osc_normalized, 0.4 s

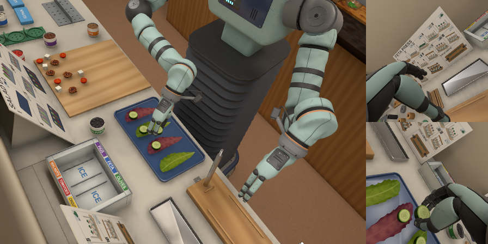R 456 53 94, 0 -1 -100, 99 13 0, 26, tips 12 21 104, 18 59 105, 4 59 105. L 506 403 285, 0 0 -100, -100 0 0, 81, tips 13 10 103, 18 -89 104, 3 -90 105. Base. Camera 963 445 908, -55 -34 -76, -68 71 17

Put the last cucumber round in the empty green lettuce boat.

[0.097, 0.497, -0.123, 0.001, 0.011, 0.049, 0.73, 0.000, 0.000, 0.000, 0.000, 0.000, 0.000, 0.000, 0.000, 0.000, 0.000, 0.002, -0.001, 0.000, 0.000, 0.000, -1.00, 0.000, 0.000, 0.000, 0.000, 0.000, 0.000, 0.000, 0.000, 0.000, 0.000, 0.000, 0.000]
